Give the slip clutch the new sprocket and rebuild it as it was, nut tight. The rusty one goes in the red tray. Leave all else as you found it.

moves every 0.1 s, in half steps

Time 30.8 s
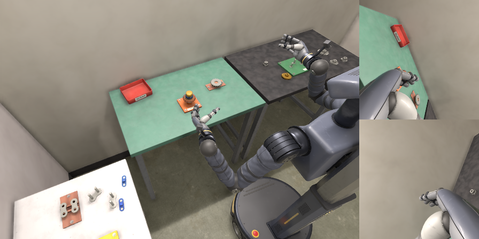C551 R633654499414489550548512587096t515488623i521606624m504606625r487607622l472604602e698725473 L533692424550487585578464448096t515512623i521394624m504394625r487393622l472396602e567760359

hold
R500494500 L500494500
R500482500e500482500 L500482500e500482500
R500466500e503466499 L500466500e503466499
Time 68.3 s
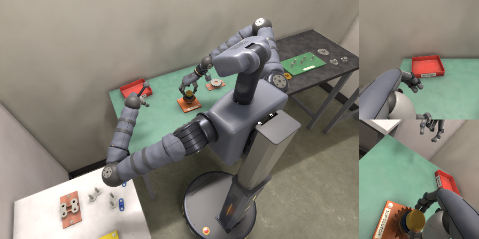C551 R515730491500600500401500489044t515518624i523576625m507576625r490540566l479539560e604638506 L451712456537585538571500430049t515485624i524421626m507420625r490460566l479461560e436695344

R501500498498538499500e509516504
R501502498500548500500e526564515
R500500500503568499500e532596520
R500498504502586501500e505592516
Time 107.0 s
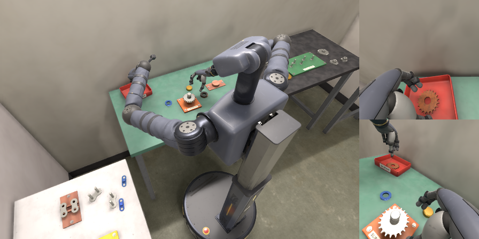C551 R528725500471594481430493571064t515508625i523586626m506587625r490541566l478539559e634661503 L440725513506598517581505441057t515490625i523418625m506418625r490460566l478461560e447686411

R549502536523446485500t500502500i500498500m500496500 L585502459495560506500t500498500
R546506534524448483500t500499500i500500499m500499500 L589502459495560506500
R541516529522448482500t500505500i500498500m500498500r500500498l501500499e516484490 L589502459494562508500t500497500
R535528524521448484500t500499500i500501500r500499500l501500500e509506495 L588502461494562508500i500502500m500502500
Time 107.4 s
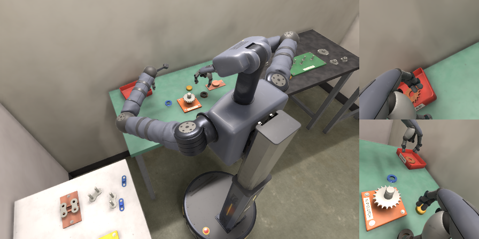C551 R538727507489599489408494538060t515510625i523585625m506584626r490541566l479539559e641655500 L459725504506599510546506412053t515488625i523420625m506420625r490460566l478461560e442688402

R527554518519452485500t500505499i500498500m500496499r500500499e496518504 L588502461495560506500t500494499i500504500m500504499r500500498l501499498
R519574512518456486500t500499500m500501500r500500501e486526511 L586504462495560506500t500499500i500499500m501500500r500500501l501500500
R511568505514468489500t500504500i500498500m500499500r500500499e479530512 L577514466495560506500i500498500m500499500r500500501
R503548499508480493500t500498500m500502500r500500501 L563528471494558508500l500500501
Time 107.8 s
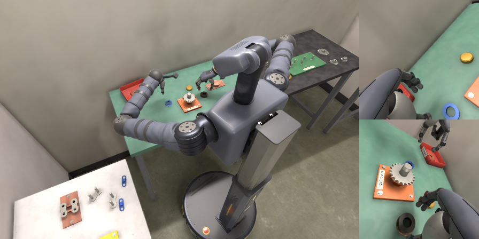C551 R541741509499600499401499511057t515512625i523584625m506583625r490540566l479539559e639660501 L476727496503600504503504400050t515486625i523420625m506421625r490460566l479461560e440688398

R499522497 L546556478495550506500
R500506500m500501500 L531576486496540504500
R500500500 L517570493496526503500
L505548498497516501500e506512501
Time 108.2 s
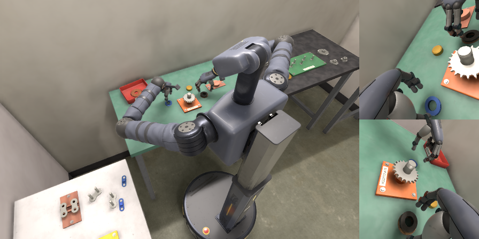C551 R541743509500600500400500509059t515510625i523583626m506584625r490540566l479539559e637661502 L482741493500600500477500403051t515486625i523420625m506420625r490460566l479461560e441692397

L500526500500508500500e503504499
hold
hold
hold
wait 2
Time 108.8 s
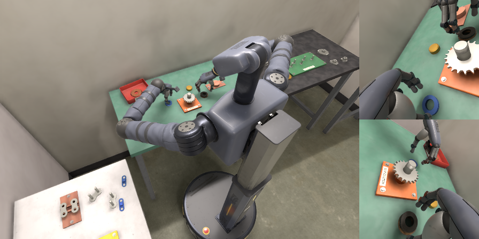C551 R541743509500600500400500509059t515510625i523583626m506584625r490540566l479539559e637661502 L482743493500600500475500403051t515486625i523420625m506420625r490460566l479461560e441693397

R500514500
R497530501
R497540501
R497538501
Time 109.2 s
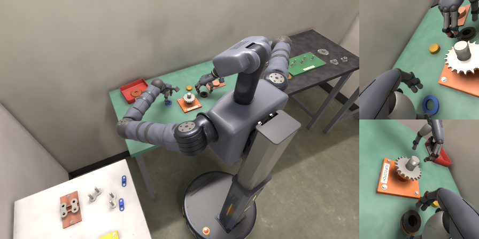C551 R541747509500600499400500509059t515510625i523583626m506584625r490540566l479539559e635663503 L482743493500600500475500403051t515486625i523420625m506420625r490460566l479461560e441693397

R498530499
R498520499t500504500i500496500m500496500
R500510500502498501500t500505500m500495500
Rt500505500i500495500m500495500
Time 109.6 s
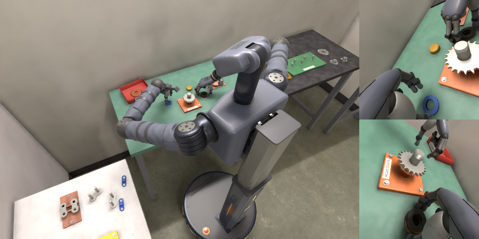C551 R540752509500600500400500508055t515511625i523581626m506581625r490540566l479539559e634665504 L482743493500600500475500403051t515486625i523420625m506420625r490460566l479461560e441693397

Rt500504500i500495500m500495500
Rt500505500i500495500m500495500
Ri500495500m500495500
R502504501t499500500i500494500m500501500
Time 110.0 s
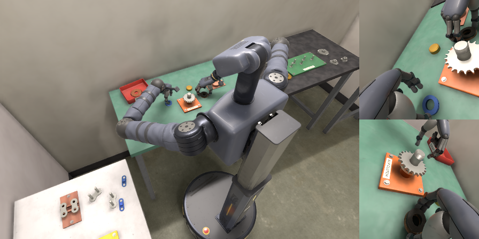C551 R540752509500600500400500508049t515513625i523577626m506576625r490540566l479539559e634665504 L482743493500600500475500403051t515486625i523420625m506420625r490460566l479461560e441693397

Ri500494500m500501500
Rt500503500i500498500m500498500r500500499
Rt501509499i500497499m500495499r500500498l500500499
Rt501511499i500496499m500494499r500500497l500500497
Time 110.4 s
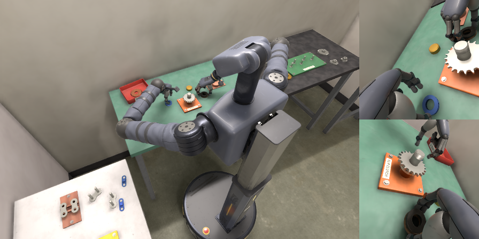C551 R540752510499600500400499508048t515512625i524575626m506576625r490540566l479539559e634665504 L482743493500600500475500403051t515486625i523420625m506420625r490460566l479461560e441693397

R503502499m500496499r500500497
R500494500t501510499i499495499m500495499r500500497
R500480500t501510499r500500497l501500498
R500452500r500500497l501501498
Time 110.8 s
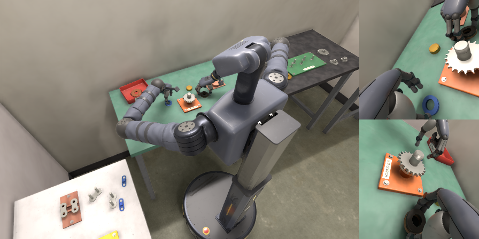C551 R541751510500600500400500508046t515514624i524575625m506575625r490540562l479540556e634664503 L482743493500600500475500403051t515486625i523420625m506420625r490460566l479461560e441693397

R501430498
R495416493r500500497l500500498
R486412488e507464495
R467422477r500501497l500500498
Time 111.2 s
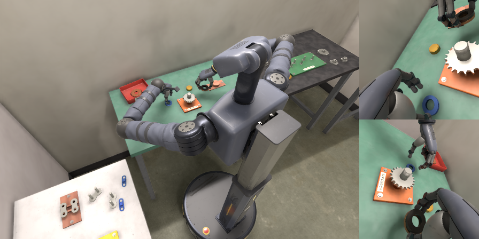C551 R540736509500600500400500508046t515514624i523575625m506575625r491540559l479540554e638658502 L482742493500600500475500403051t515486625i523420625m506420625r490460566l479461560e441693397

R450438466
R435462455
R429480449r499501499l500501499
R426494446
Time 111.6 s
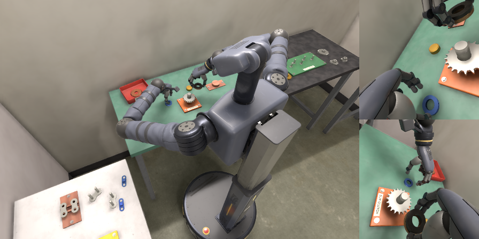C551 R527725499500600500400500508046t515514624i523575625m506575625r490541557l479541552e627654505 L482743493500600500475500403051t515486625i523420625m506420625r490460566l479461560e441693397

R431500450e420490518
R447508463500502500500r500501499l500501499
R467512477
R487508489
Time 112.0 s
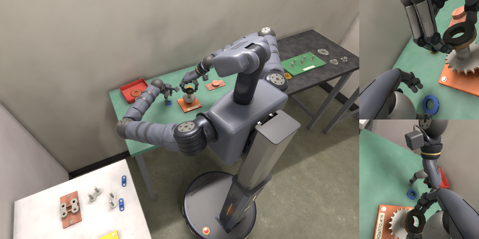C551 R515726492500600500400500509046t515514624i523575625m506575625r490542556l478542551e613653508 L482743493500600500475500403051t515486625i523420625m506420625r490460566l479461560e441693397

R499502497
hold
hold
R498510499 L498514499t500499500
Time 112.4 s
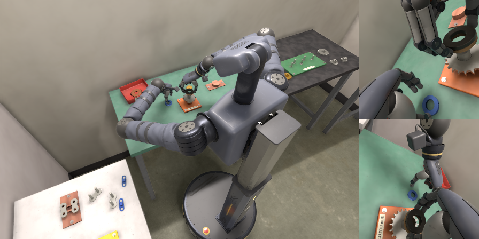C551 R515727491500600500400500509046t515514624i523575625m506575625r490542556l478542551e613653508 L482743493500600500475500403051t515486625i523420625m506420625r490460566l479461560e441693397

R498518499 L500530500t500494499i500502500m500502500r500500499l500500499
R500520500 L502538501t500498500r500500499l500501500
R500518500 L502538501t500496500i500502500l500500499
R500518500 L500530500t500502500r500500501l500500501
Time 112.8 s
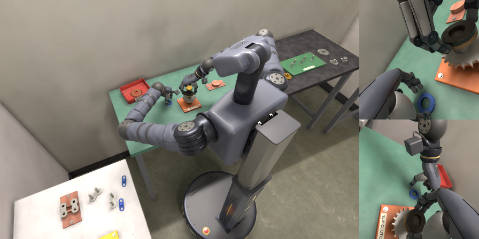C551 R514731491500600500400500509046t516514624i524575625m506575625r490542556l478542551e612656509 L482750493500600500475500403046t515483625i523422625m506422625r490460565l479461559e443696397

R500518500 L500520500t500497500i500504500m500504500
R500518500 L500510500t500496500i500505500m500505500
R500520500 Li500505500m500505500
R502520501 Lt499500500i500505500m501500500
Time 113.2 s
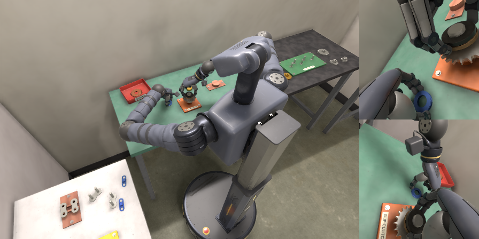C551 R514734491500600500400500509046t516513624i523575625m506575625r490542556l478542551e611659509 L482752493500600500475500403041t515482625i523425625m506425625r490460566l478461560e443698397

R500516500t500508499i500497499m500497499r500501500 Lt500498500i500501500m500501500r500500499l501500499
R500508500t500503500i500499500m500499500r500501500 Lt500493499i500502500m500503499r500500498l501500498
R500502500500498500500t500499500i500501500m500501500r500499500 Lt501489498i500503499m500505499r500500497l501500497
Rt500498500i500502500m500502500r500499500 Lm500504499r500500497
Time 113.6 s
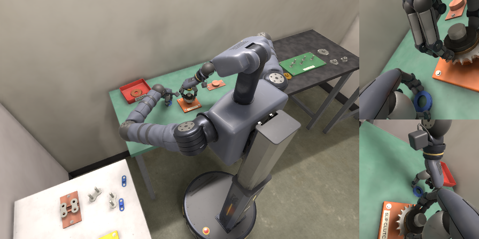C551 R514737491500600500400500508048t516513625i524576625m506576625r490543556l478542551e611660509 L482752493500600500475500403040t515481625i524426626m506426625r490460565l479461558e443698397

Rt500497500i500503500m500503500 Li499505499m500505499r500500497l501500497
Rt500496500i500504500m500504500 Lr500500497
Rt500496500i500506500m500507500r500500503l500498504 Lr500500497l501500498
R500500500t500499500i500505500r500499503l500499503 Lr500500497l500500498
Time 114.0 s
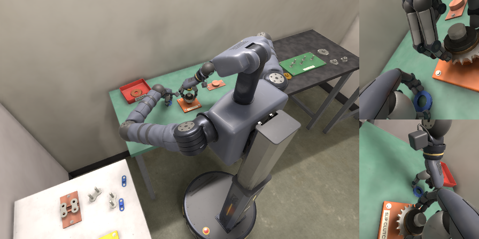C551 R514737491500600500400500508058t516508625i524581625m506582625r490542558l478541553e611660509 L482752493500600500475500403039t515480624i523427625m506426625r490460561l480461555e443698397

R500498500t499501500r500499507l501498506
R500488500m500501500l500500503 Lr500499497l500500498
R500474500i500501500l500500503
R500462500r500499503l500500502e504470497
